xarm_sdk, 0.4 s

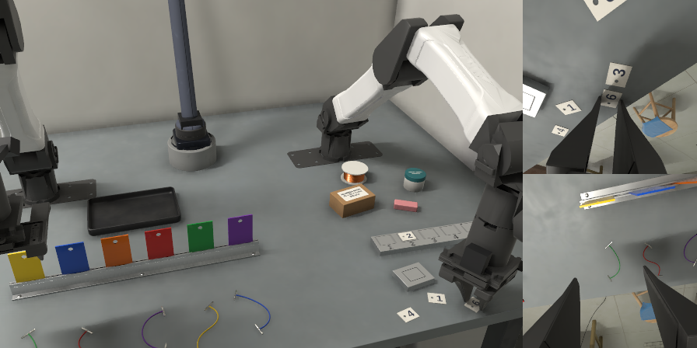R 397 -296 128, 6 1 -100, -2 100 1, 75. L 528 328 13, 11 -19 -98, 86 51 0, 21. Camera 985 -131 582, -81 23 -53, 27 96 1
right.set_servo_cartesian([397.3, -296.2, 128.0, 179.5, 3.7, -178.9])
right.set_gripper_position(850)
left.set_servo_cartesian([527.6, 327.8, 13.1, -179.8, 12.8, 120.7])
left.set_gripper_position(235)

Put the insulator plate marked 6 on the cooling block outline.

right.set_servo_cartesian([397.2, -296.1, 127.9, 179.5, 3.7, -178.9])
left.set_servo_cartesian([538.3, 334.9, 13.3, -180.8, 14.2, 131.3])
left.set_gripper_position(206)
